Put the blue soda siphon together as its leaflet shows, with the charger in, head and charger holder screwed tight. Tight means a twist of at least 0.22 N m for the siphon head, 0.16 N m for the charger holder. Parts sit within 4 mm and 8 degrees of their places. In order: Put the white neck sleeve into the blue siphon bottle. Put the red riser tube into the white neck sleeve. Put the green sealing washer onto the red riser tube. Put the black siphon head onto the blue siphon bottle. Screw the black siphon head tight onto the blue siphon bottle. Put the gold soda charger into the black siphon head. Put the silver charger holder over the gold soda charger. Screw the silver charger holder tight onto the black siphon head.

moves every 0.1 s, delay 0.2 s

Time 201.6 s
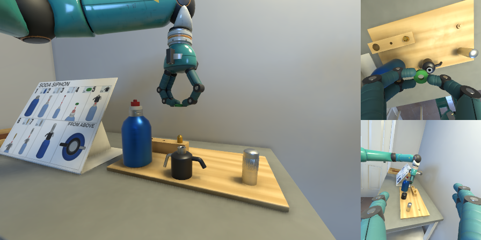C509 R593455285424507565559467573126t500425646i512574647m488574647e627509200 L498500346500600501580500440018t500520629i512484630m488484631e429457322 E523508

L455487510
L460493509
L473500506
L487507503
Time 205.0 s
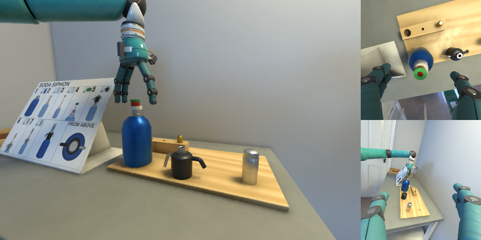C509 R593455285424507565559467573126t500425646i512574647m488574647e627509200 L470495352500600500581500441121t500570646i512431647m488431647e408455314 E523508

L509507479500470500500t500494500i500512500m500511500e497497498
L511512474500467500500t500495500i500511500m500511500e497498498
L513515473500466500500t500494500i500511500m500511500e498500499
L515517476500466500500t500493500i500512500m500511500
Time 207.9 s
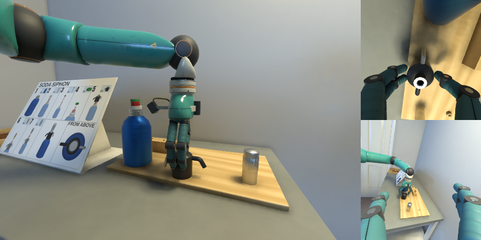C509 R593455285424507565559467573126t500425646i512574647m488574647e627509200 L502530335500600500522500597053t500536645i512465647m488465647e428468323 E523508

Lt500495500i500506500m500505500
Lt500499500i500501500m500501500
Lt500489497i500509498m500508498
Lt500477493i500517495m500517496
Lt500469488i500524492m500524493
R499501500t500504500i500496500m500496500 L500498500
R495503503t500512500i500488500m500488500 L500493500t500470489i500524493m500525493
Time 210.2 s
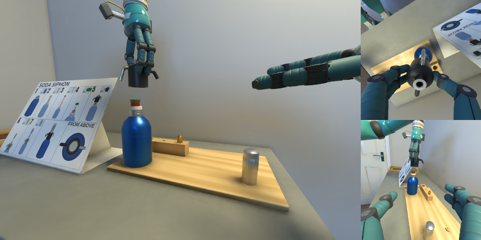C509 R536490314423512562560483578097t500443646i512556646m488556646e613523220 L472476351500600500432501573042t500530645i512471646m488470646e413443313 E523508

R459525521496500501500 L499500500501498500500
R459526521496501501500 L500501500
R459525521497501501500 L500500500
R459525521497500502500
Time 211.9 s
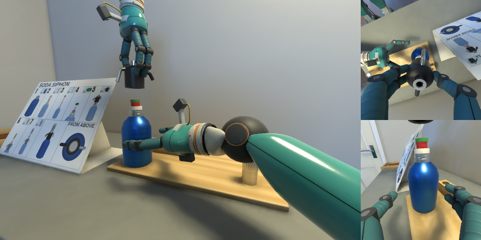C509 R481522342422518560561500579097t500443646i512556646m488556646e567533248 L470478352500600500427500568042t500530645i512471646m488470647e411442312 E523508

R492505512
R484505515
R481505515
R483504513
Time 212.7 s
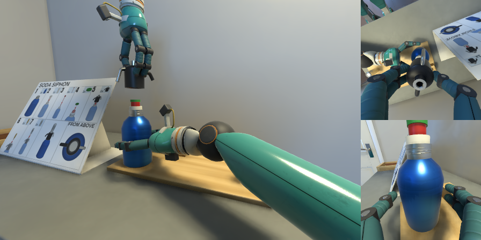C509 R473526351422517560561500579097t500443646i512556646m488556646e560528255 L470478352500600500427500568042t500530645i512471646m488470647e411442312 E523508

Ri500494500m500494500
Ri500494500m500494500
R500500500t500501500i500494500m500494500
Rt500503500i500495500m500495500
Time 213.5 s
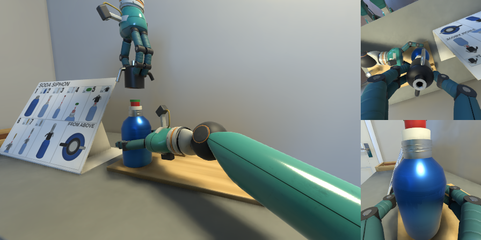C509 R471526353422517560561500579078t500451646i512545646m488546646e557526256 L470478352500600500427500568042t500530645i512471646m488470647e411442312 E523508

Rt500504500i500495500m500495500
Rt500516499i500485499m500485499
Rt500527495i500475497m500475497 L500500500
Rt500531494i500474496m500474497 L500503500
Rt500533493i500473496m500472496 L500508499500500499500
L499515499500500498500
L499521499
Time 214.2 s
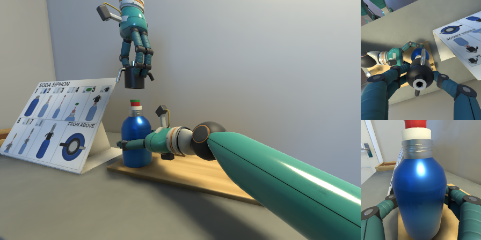C509 R470526353422518560561500579072t500455645i512543646m488545646e557526256 L470478352500600500427500568042t500530645i512471646m488470647e411442312 E523508

L499523499500500499500
L500522499
L500518500
L500512500
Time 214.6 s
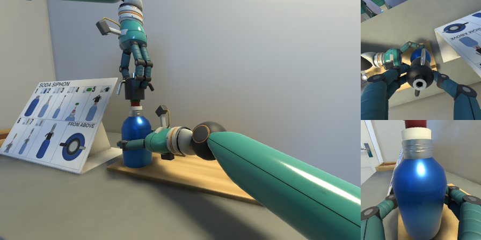C509 R470526353422518560561500579072t500455645i512543646m488545646e557526257 L470486352502600500427501568042t500530645i512471646m488470647e408445311 E523508

L500508500
L500506500
hold
Lm500526492
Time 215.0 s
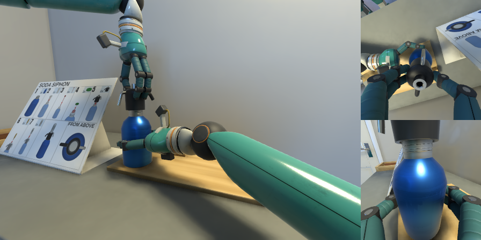C509 R470526353422518560561500579072t500455645i512543646m488545646e557526257 L470493352502600500427502568042t500530645i512471646m488470647e407447311 E523508

hold
hold
L500503500500516500500
L500502501500532500500
L500502501499545500500
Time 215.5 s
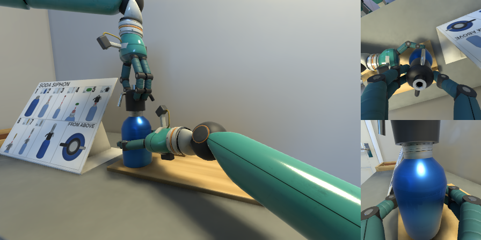C509 R470526353422518560561500579072t500455645i512543646m488545646e557526257 L470493352502600500428502570042t500529645i512471646m488470646e407448312 E523508

L501502501499553500500e502501502
L501502501500557500500
L501502501500558500500
L501502500499558500500
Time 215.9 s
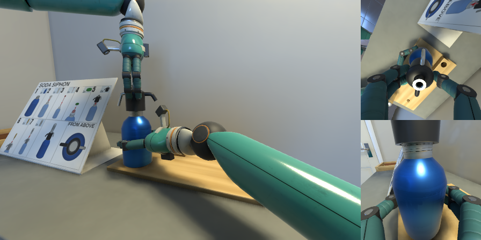C509 R470526353422518560561500579072t500455645i512543646m488545646e557526257 L470493352502600499489502599042t500529645i512471646m488470646e408448312 E523508

L501502500499558500500
L501502500500558500500
L501501499500558500500e503501502
L501501499499558500500
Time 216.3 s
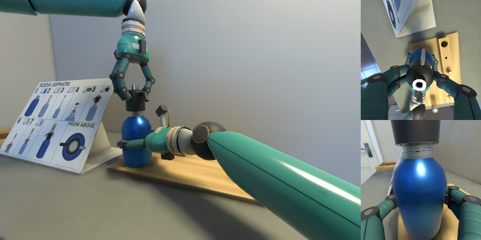C509 R470526353422518560561500579072t500455645i512543646m488545646e557526257 L471493352501600498568501573042t500529645i512471646m488470647e409450313 E523508

L501501499499558500500
L501501499499557500500
L500501499500557500500
L500501499500557500500e498500499
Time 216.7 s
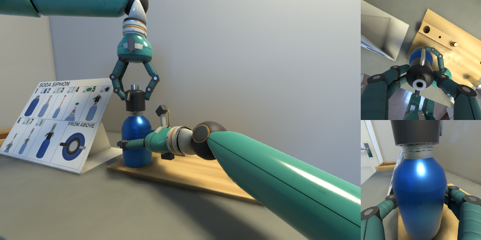C509 R470526353422518560561500579072t500455645i512543646m488545646e557526257 L471493352499600498600501496042t500529645i512471646m488470647e410451314 E523508

L500501499499557500500
L500500499499557500500
L499500499500558500500
L499500499500558500500
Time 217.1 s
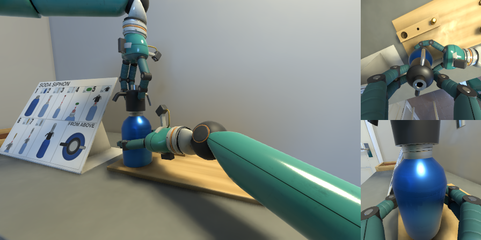C509 R471526353422518560561500579072t500455645i512543646m488545646e557526257 L471493351498600500563501422042t500529645i512471646m488470647e410452314 E523508

L499500500499557500500
L499500500499556500500
L499500500499555500500e498500499
L499500500500549500500
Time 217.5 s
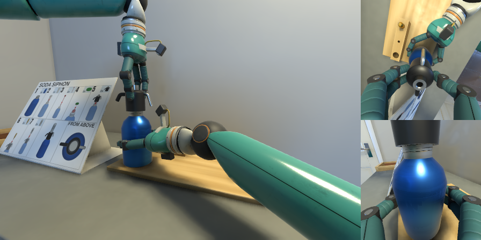C509 R470526353422518560561500579072t500455645i512543646m488545646e557526257 L470493351499600502482501402042t500530645i512471646m488470647e409453314 E523508

L499500500500539500500t500478493i500518495m500520494
L499499500499523500500t500492499i500506499m500507499
Lt500501500i500499500m500499500
L500499500500501500500t500502500i500498500m500498500
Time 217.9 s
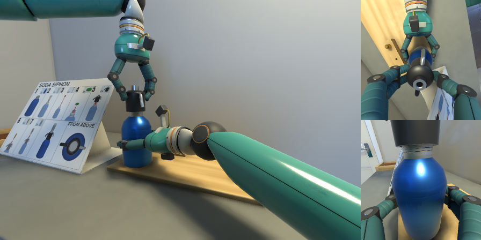C509 R470526353422518561561500579072t500455645i512543646m488545646e557526256 L470493351500600503429502430042t500530645i512471646m488470647e407454313 E523508

L500497500500497500500t500503500i500497500m500497500
L500489500500483500500t500504500i500496500m500496500
L501481500500466500500t500505500i500495500m500495500
L501483500500455500500m500497500
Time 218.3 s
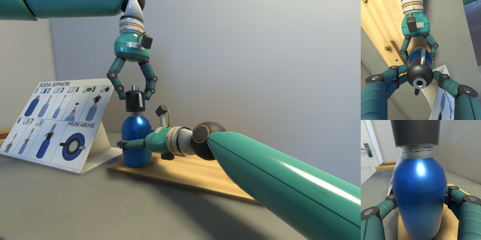C509 R470526353422518560561500579072t500455645i512543646m488545646e557526256 L470492351500600502427501431049t500533645i512467647m488467647e408454314 E523508

L501490500500450499500e503492500
L501496500500448499500i500499500e501493499
L501498500500447500500e501494499
L501500500499447500500
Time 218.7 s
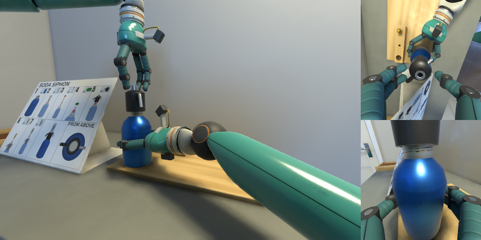C509 R470526353422518560561500579072t500455645i512543646m488545646e557526257 L470486351500600501477501403056t500537645i512464647m488463647e409451314 E523508

L501501501499447500500
L501501501500447500500
L501500501501447500500
L500499500501447500500
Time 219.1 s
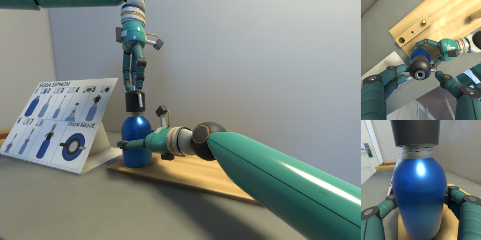C509 R470526353422518560561500579072t500455645i512543646m488545646e557526256 L471486351500600500561500421057t500537645i512463647m488463647e410450314 E523508

L500500501500447500500
L500500501500447500500e500495499
L500501501501447500500
L499503501501447501500
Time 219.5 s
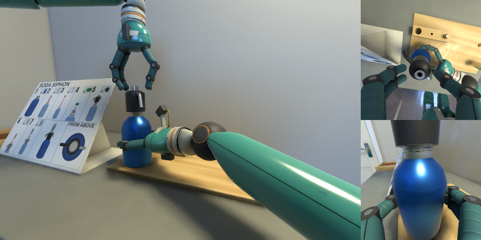C509 R470526353422518560561500579072t500455645i512543646m488545646e557526256 L471486352500600500599500489057t500537645i512463647m488463647e410449314 E523508

L499508501500448501500t500496500i500504500m500504500
L499515501500448500500t500495500i500505500m500505500
L499519500501452500500i500505500m500505500
L499513500501470500500t500495500i500505500m500505500e497499499
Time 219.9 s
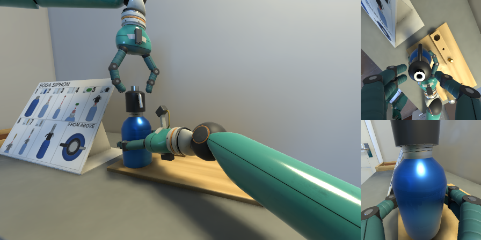C509 R470526353422518560561500579072t500455645i512543646m488545646e557526256 L471489352500600500578500562054t500536645i512465647m488465647e410448313 E523508

L500505500500489500500t500495500i500505500m500505500
Li500500499m500501500
Lt500490498i500508498m500509498
L500500500500503500500t500479493i500517495m500517495
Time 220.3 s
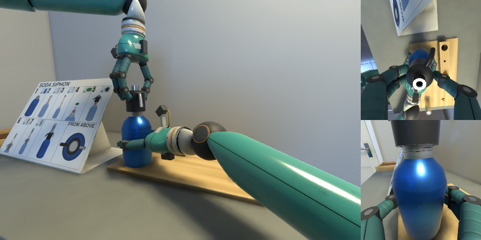C509 R471526353422518560561500579072t500455645i512543646m488545646e557526257 L470493352500600500550500587046t500532646i512468647m488468647e409448313 E523508

L500500500500515500500t500471488i500525493m500525492
L501500500500530500500m500524493
L501500499500543500500t500471489i500524493m500525493
L501500499499551499500
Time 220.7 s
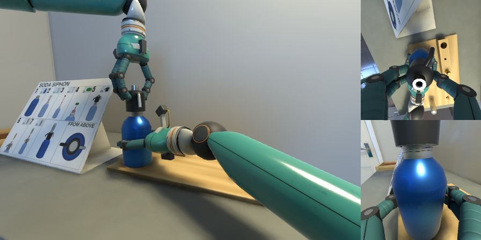C509 R470526353422518560561500579072t500455645i512543646m488545646e557526257 L470493352500600500563500578042t500529645i512470646m488469646e409449313 E523508

L501500499499555500500
L501500499500556500500
L500500499500556499500e499501500
L500500499499556499500
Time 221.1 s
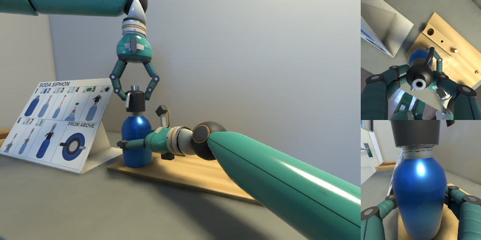C509 R471526353422518560561500579072t500455645i512543646m488545646e557526256 L471493352500600500599500513042t500529645i512469646m488469646e409450313 E523508

L500500499499556500500
L500501499499556500500
L499501499500556499500
L499501499499556499500e498500499
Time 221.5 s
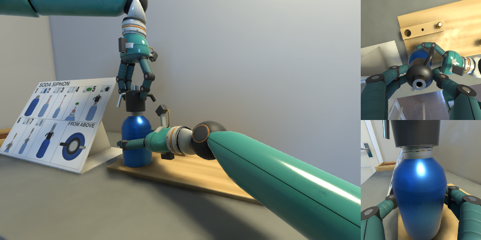C509 R470526353422518561561500579072t500455645i512543646m488545646e557526257 L471493351500600500576500435042t500529645i512470646m488470646e409451314 E523508

L499501499499556500500
L499501500499556500500
L498501500499556500500
L498501500499554500500
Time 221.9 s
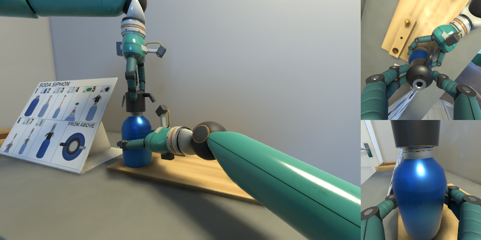C509 R470526353422518561561500579072t500455645i512543646m488545646e557526257 L471493351500600500502500400042t500529645i512470646m488470646e408452314 E523508

L499501500499548500500
L499501500499538500500t500478493i500518496m500519496
L499500501499522500500t500492498i500506499m500507499
Lt500501500i500499500m500499500
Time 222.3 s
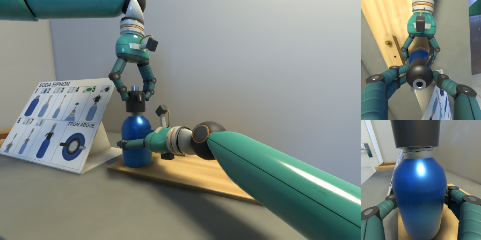C509 R470526353422518561562500579072t500455645i512543646m488545646e557526257 L470493351500600500434501425042t500529645i512470646m488470646e408454314 E523508

L500500500t500502500i500498500m500498500
L500498500500498501500t500503500i500497500m500497500
L500489500500491501500t500503500i500496500m500496500
L500481500500480500500t500506500i500495500m500496500e504489500
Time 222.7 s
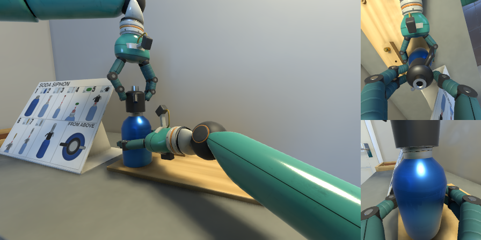C509 R470526353422518561561500579072t500455645i512543646m488545646e557526257 L470493351500600500425500434047t500532645i512467646m488467646e408454314 E523508

L501483500500464500500t500504500i500497500e503489499
L501489500500449500500e502491499
L502495500501442500500
L501499500501441500500
